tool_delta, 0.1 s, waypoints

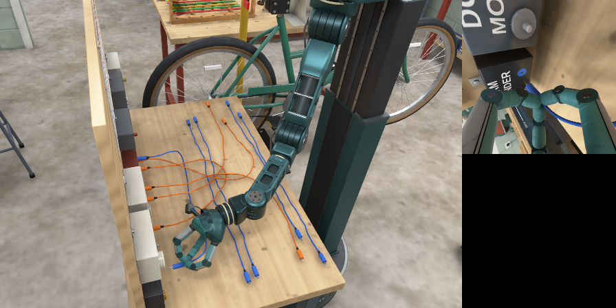R -82 868 548, -55 59 -60, 76 64 -7, 1, tips 0 -6 134, 9 5 137, -9 5 137. Base. Camera 938, 3 66 75, 100 -5 0

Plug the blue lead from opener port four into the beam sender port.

R501496508501505506499t500504497i486492489m513492489 B500500500
